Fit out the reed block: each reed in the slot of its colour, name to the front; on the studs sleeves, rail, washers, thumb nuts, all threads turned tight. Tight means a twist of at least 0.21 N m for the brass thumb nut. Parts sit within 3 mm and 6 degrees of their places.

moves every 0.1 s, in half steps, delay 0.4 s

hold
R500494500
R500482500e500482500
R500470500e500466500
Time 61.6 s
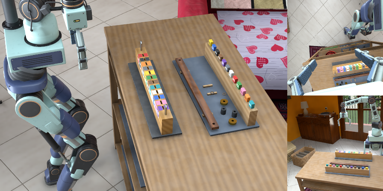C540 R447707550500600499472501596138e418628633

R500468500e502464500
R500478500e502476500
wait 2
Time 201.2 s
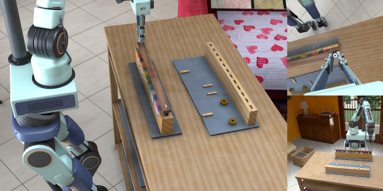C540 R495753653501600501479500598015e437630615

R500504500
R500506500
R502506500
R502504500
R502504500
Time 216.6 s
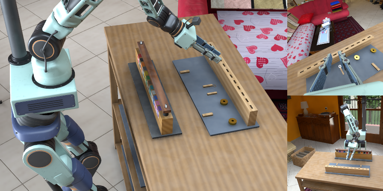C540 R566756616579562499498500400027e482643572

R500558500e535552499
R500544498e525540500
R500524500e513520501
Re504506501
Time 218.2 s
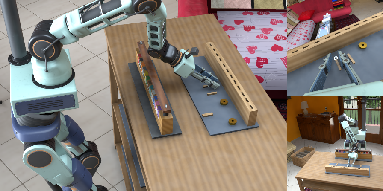C540 R567784616580560501502500400027e499667573

R498508500500500502490
R499508496500500502490
R499506494
hold
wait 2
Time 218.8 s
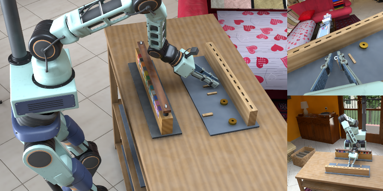C540 R567785617580560502502500400016e499667573

R500500498499500502496
R498494500499500502509
R498486500
R500480502
R502476500
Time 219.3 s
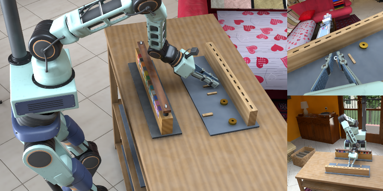C540 R567785616580560502503500400014e499666573

R500474500e488482493
R500482500
hold
hold
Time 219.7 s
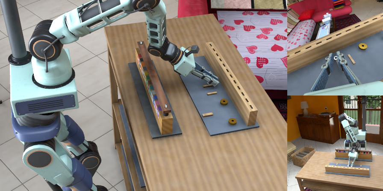C540 R567782616579561502503500400015e498664573

hold
R498472499500502500500
R497440497
R491414490500506500500
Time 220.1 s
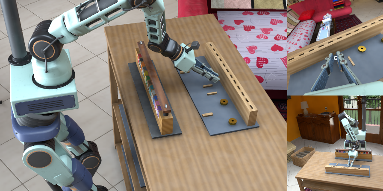C540 R567779616579561502503499400015e496661572

R484402479500510500500
R472404464500518500500
R458416449500526500500
R449448437500534500500e443452504
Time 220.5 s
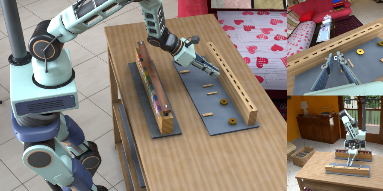C540 R566770616579561501501500400015e492656572

R444472427498538500500e462468504
R444490426498540500500
R441498424500540500500
R439502425500540500500
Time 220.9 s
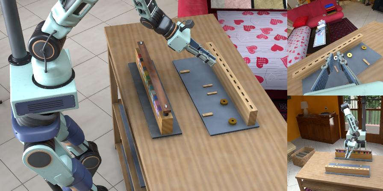C540 R557750605578561487483501402015e473636572

R439502423499540502500
R439502425499540502500
R439502425500540500500
R439502425498540500500
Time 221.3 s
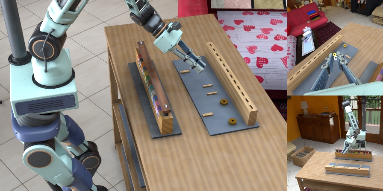C540 R545748589571561465456501410015e468632573

R439502423498540500500e496498491
R439504425500540500500e497498486
R440506427500538500500e499500488
R446514435499534502500
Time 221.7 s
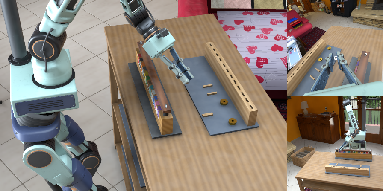C540 R532748572558561447432501427015e465630574

R459522451499528502500
R476520471
R494512491500504500500
hold
